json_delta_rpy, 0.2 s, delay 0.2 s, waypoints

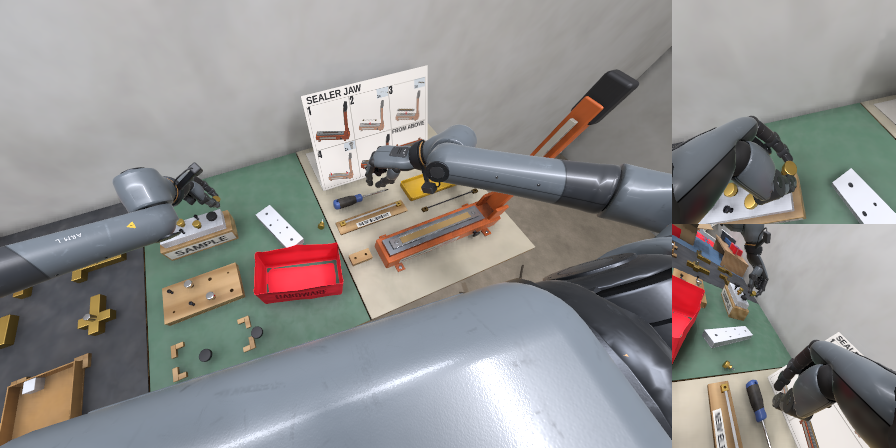R 506 -245 176, 14 14 -98, 67 71 20, 0, tips 17 37 124, 24 56 125, 6 44 75, -13 40 67. L 588 186 154, -1 -38 -93, -93 -33 14, 6, tips 16 -30 123, 25 -61 125, 6 -45 64, -14 -43 57. Base. Camera 114 -19 718, 48 -14 -87, -28 -96 0

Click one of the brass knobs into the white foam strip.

{"right": {"position": {"x": -0.4, "y": -0.9, "z": -0.1}, "rotation": {"roll": -0.3, "pitch": -0.2, "yaw": 0.5}, "thumb": {"thumb_x": 0.1, "thumb_y": 0.1, "thumb_z": 0.0}, "index": {"index_x": 0.1, "index_y": -0.1, "index_z": 0.0}, "middle": {"middle_x": 0.0, "middle_y": 0.0, "middle_z": 0.1}, "ring": {"ring_x": 0.0, "ring_y": 0.0, "ring_z": 0.1}}, "left": {"position": {"x": -54.8, "y": -90.9, "z": -0.9}, "rotation": {"roll": -23.6, "pitch": -3.9, "yaw": -6.5}, "grip": 0.00, "thumb": {"thumb_x": 1.6, "thumb_y": -8.2, "thumb_z": -2.0}, "index": {"index_x": -1.0, "index_y": 10.0, "index_z": -3.0}, "middle": {"middle_x": 0.0, "middle_y": 0.0, "middle_z": -1.0}, "ring": {"ring_x": 0.1, "ring_y": -0.2, "ring_z": 0.2}}, "base": {"forward": -0.2, "left": 0.0, "turn_left": 0.1}}
